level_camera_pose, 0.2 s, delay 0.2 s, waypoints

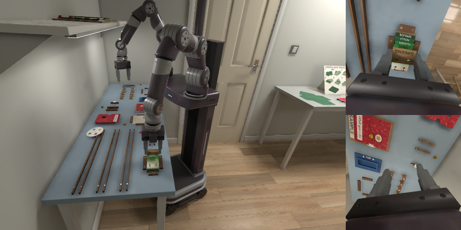R -319 375 1175, 0 100 0, -81 0 -59, 61. L -61 522 614, 0 100 0, 99 0 12, 51. Base. Camera 586, 3 48 88, 100 -6 0
R420594544500600500419500441061 L485631403500600500599500512051 B500500500

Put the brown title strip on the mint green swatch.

L485631400500600500599500512044 B500499500
